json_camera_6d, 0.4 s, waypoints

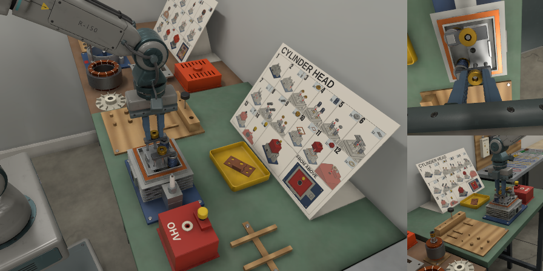R -124 -7 776, -5 75 66, -93 20 -30, 21. Base. Camera 1454, 5 -75 -66
{"arm": {"position": [-0.124, -0.007, 0.776], "rotation": [0.353, 0.626, -0.695, -0.934, 0.198, -0.296], "gripper": 0.021}, "base": [0.000, 0.000, 0.000]}

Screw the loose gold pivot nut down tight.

{"arm": {"position": [-0.124, -0.007, 0.776], "rotation": [0.052, 0.662, -0.748, -0.998, 0.001, -0.068], "gripper": 0.036}, "base": [0.000, 0.000, 0.000]}
